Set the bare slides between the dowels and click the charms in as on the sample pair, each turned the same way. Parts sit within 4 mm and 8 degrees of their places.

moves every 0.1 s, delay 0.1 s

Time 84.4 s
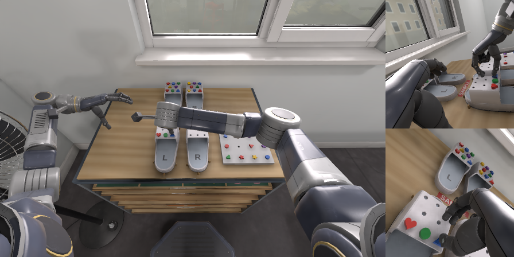C553 R479632350499600502499498600021t514529624i524565626m507566625r490540566l479539559e559585312 L427619357565576492432553449096t515523617i521384618m504383619r488383615l472386595e401604280 E500552

R503516500t502499501
Rt502498501
Rt502498501
R503514499
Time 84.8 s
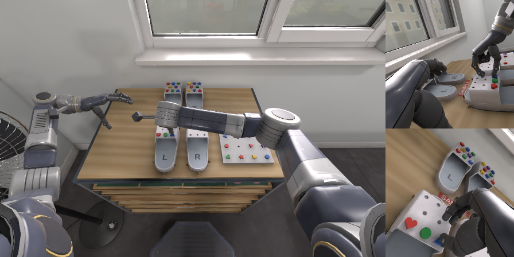C553 R479633350498600501499499600021t514529624i524565626m507566625r490540566l479539559e559585312 L427619357565576492432553449096t515523617i521384618m504383619r488383615l472386595e401604280 E500552

R503507499t502498501
R504498500
R510486501
R519476503502499500500e518488502
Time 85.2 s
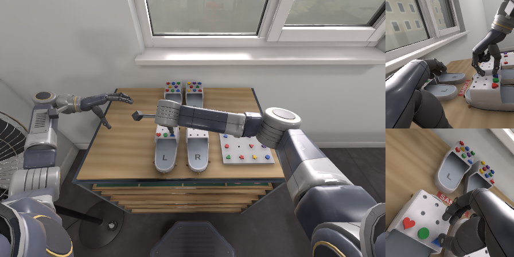C553 R480631349499600500500500600023t516527624i524565626m507566625r490540566l479539559e559585311 L427619356565576492432553449096t515523617i521384618m504383619r488383615l472386595e401604279 E500552

R533479506501497500500t499501500e531488499
R543489509500496500500
R548497511500496500500
R548502512500496500500e544504484
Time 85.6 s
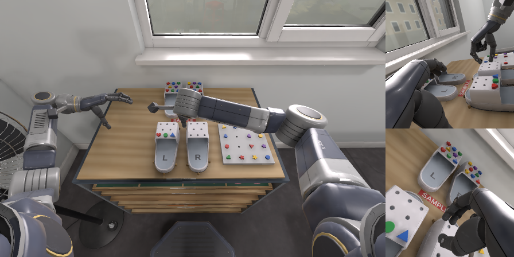C553 R495625353499600501495499600023t515528625i524565626m507566625r490540566l479539559e572582310 L427618356565576492432553449096t515523617i521384618m504383619r488383615l472386595e401604279 E500552

R547503512500496500500e541502482
R547503512500496500500e539501480
R547503511500496500500e537502478
R548503511500496500500e533502477
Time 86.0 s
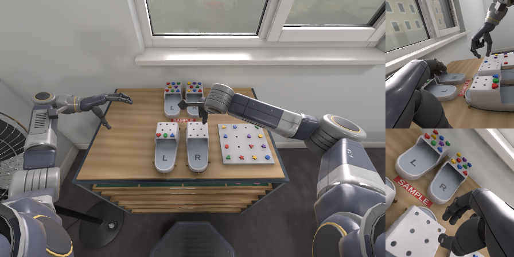C553 R515626358499600501489499599022t515528625i524565626m507566625r490540566l479539559e590583302 L427619356565576492432553449096t515523617i521384618m504383619r488383615l472386595e401604279 E500552

R547505511500496500500e530502476
R544510511501496500500e525503477
R535519509500496500500
R525527506500497500500
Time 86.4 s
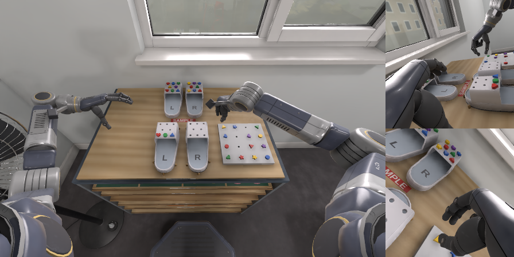C553 R535630363499600501483498599022t515528625i524565626m507566625r490540566l479539559e603584292 L427619356565576492432553449096t515523617i521384618m504383619r488383615l472386595e400604279 E500552

R513528502
R505523500500499500500
R501512499
hold
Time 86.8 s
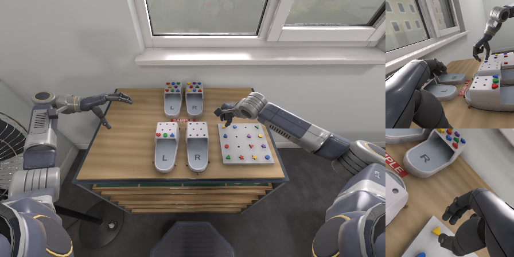C553 R540641365499600501480499598022t515528625i524565626m507566625r490540566l479539559e605589286 L427619356565576492432553449096t515523617i521384618m504383619r488383615l472386595e400604279 E500552

hold
hold
hold
R499506499501500500500
R499512499
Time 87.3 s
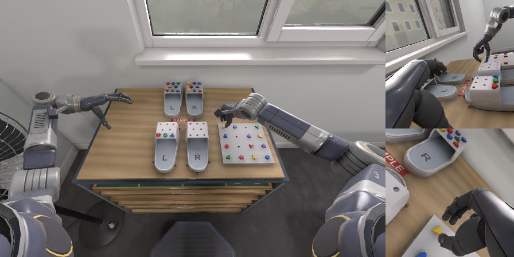C553 R539641365499600501480499598022t515528625i524565626m507566625r490540566l479539559e605590286 L427619356565576492432553449096t515523617i521384618m504383619r488383615l472386595e400604279 E500552

R499513499e497504501
R500510499500500499500
R500507499
R500506499
